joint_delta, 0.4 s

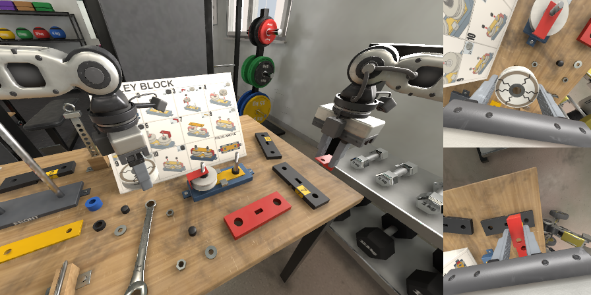R joints 111 56 -100 102 -77 94 -70, 438 -266 123, 0 0 -100, -91 -42 0, 25. L joints 120 47 -109 114 110 -86 11, 388 180 124, 1 0 -100, -79 -62 0, 75. Torso joints 229. Base. Head 0 36. Camera 128 0 379, 81 0 -58, -1 -100 0

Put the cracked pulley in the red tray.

R500500500501499500500476 L547713478587472418454490 B500500500 E500500
